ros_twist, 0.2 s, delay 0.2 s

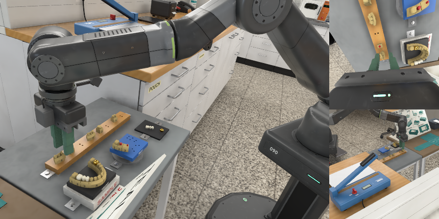R 747 -265 59, 0 0 -100, -39 92 0, 26. Camera 826 195 429, -53 -69 -49, -83 53 14

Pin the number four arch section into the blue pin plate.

twist: {linear: {x: 0.004, y: -0.001, z: 0.000}, angular: {x: 0.00, y: 0.00, z: 0.02}}
gripper: {position: 0.026}
